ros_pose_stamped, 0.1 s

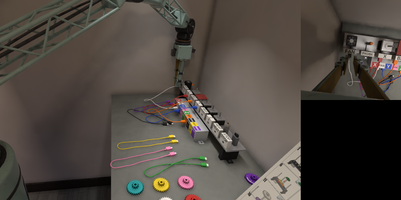R 1059 -99 120, 1 -1 -100, -71 -70 0, 23. Base. Camera -18 -588 573, 75 48 -45, 56 -82 8
pose: {position: {x: 1.0586, y: -0.0995, z: 0.1201}, orientation: {x: 0.922, y: -0.387, z: 0.006, w: 0.003}}
gripper: {position: 0.0228}
base: {forward: 0.0000, left: 0.0000, turn_left: 0.000}

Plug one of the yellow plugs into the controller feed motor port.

pose: {position: {x: 1.0165, y: -0.1204, z: 0.1291}, orientation: {x: 0.922, y: -0.387, z: 0.005, w: 0.003}}
gripper: {position: 0.0259}
